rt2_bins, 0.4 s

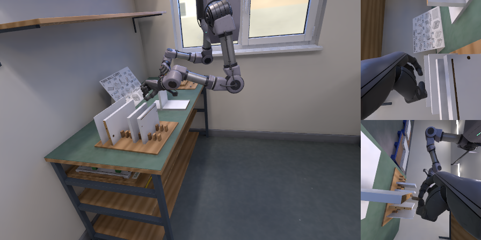R 408 -140 1019, 63 60 -49, -58 79 23, 0, tips 15 38 108, 21 53 109, 5 45 63, -12 43 56, -28 40 51. L 480 245 1026, 80 20 -57, -38 90 -21, 6, tips 16 -31 108, 22 -62 110, 5 -43 74, -11 -40 66, -27 -38 59. Base. Camera 249 1291 1417, 3 -88 -47, -99 2 -11

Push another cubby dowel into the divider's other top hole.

0 129 129 119 130 127 127 254 128 128 128 128 128 128 128 128 128 128 128 128 128 128 128 128 128 128 128 128 128 237 128 128 128 128 128 128 128 128 128 128 128 128 128 128 128 128 128 128
